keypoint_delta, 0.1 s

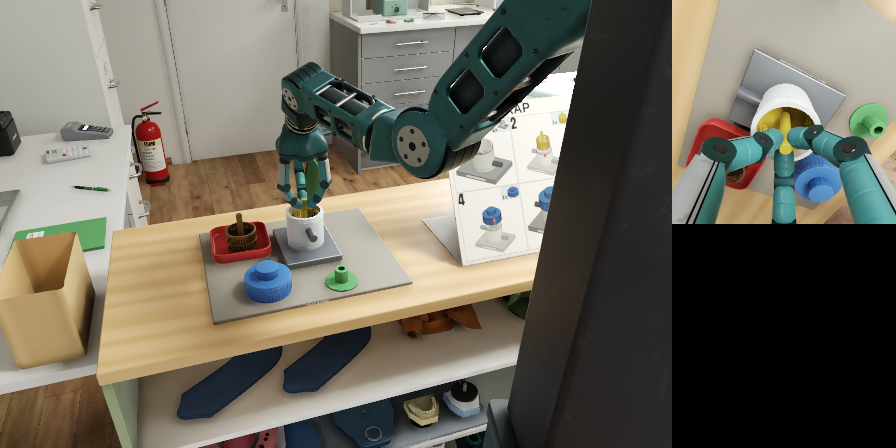R -71 465 900, -2 100 -2, 23 -1 -97, 6, tips 0 -10 152, 11 6 152, -10 6 152. Camera 1442, -1 50 87, 100 2 0

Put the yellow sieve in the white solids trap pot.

R500510500501500494498500506t500511495i487492492m513492492
